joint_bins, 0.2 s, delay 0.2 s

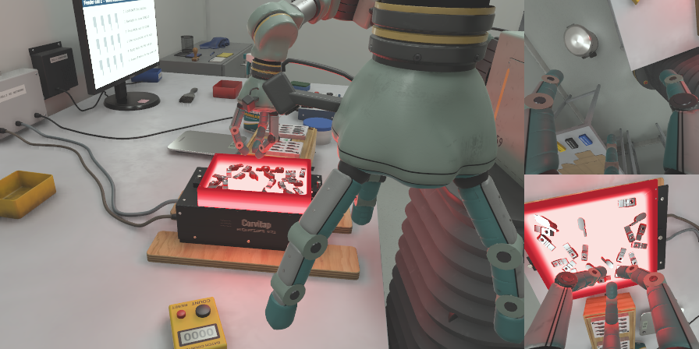R joints 114 34 -113 101 -102 84 -98, 526 -158 185, 13 5 -99, 72 -69 5, 19, tips 0 -17 146, 15 8 147, -15 9 147. L joints 135 65 -110 105 -117 135 -100, 399 390 326, 0 0 -100, 0 -100 0, 142, tips 0 82 147, 71 -41 147, -71 -41 147. Torso joints 311. Base. Camera 477 626 517, 4 -89 -45, -100 -5 2

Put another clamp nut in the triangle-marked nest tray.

126 123 125 121 132 131 88 33 128 128 128 128 128 128 128 128 128 128 128 128 128 128 128 128 255 128 128 128 128 128 128 128 128 128 128 128 128 128
